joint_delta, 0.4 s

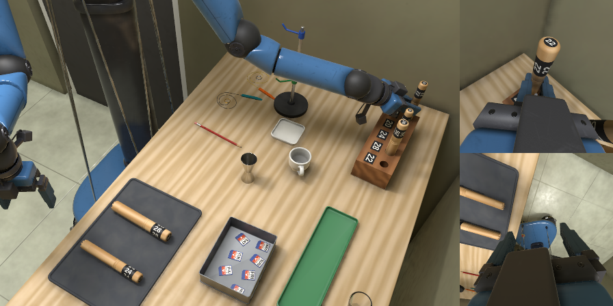R joints -14 18 94 0 -113 14, 522 -102 949, 0 0 -100, 0 -100 0, 94. L joints 72 27 56 -43 -33 52, 211 889 919, -11 86 -50, 99 13 0, 21. Torso joints 752. Base. Camera 1070 348 1793, -63 2 -78, 3 100 0

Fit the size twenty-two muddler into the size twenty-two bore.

L508459668621409349479 B500500500
